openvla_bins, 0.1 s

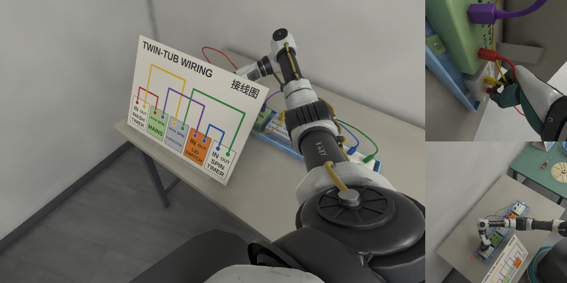R 56 -205 773, -67 -1 74, -56 65 -51, 0, tips 16 38 124, 16 59 126, 7 45 63, -10 43 56, -22 42 51. Base. Camera 556, 3 -60 -80

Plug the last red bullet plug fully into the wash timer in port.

128 128 127 128 128 128 0 128 128 128 128 128 128 128 128 128 128 128 128 128 128 128 128 128 128
